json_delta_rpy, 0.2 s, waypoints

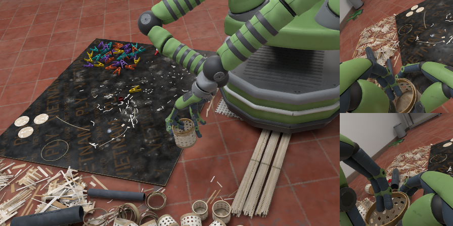R 605 -277 260, 84 19 -50, 21 -98 0, 86, tips 16 -8 146, 23 92 144, 6 93 144. L 593 -253 308, -2 11 -99, -38 92 11, 60, tips 15 -3 146, 23 -78 144, 6 -79 144. Camera 1305 38 1101, -64 -34 -69, -37 92 -11

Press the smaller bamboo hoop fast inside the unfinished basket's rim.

{"right": {"position": {"x": 0.3, "y": -0.2, "z": 0.1}, "grip": 0.59, "thumb": {"thumb_x": 1.3, "thumb_y": 38.7, "thumb_z": 3.6}, "index": {"index_x": -1.9, "index_y": -32.5, "index_z": -5.4}, "middle": {"middle_x": 0.1, "middle_y": -20.0, "middle_z": -3.9}}, "left": {"position": {"x": 0.4, "y": -1.4, "z": -0.1}, "grip": 0.52, "thumb": {"thumb_x": 0.1, "thumb_y": 0.6, "thumb_z": 0.0}, "index": {"index_x": 0.0, "index_y": -0.2, "index_z": -0.1}, "middle": {"middle_x": 0.0, "middle_y": -0.3, "middle_z": -0.1}}}
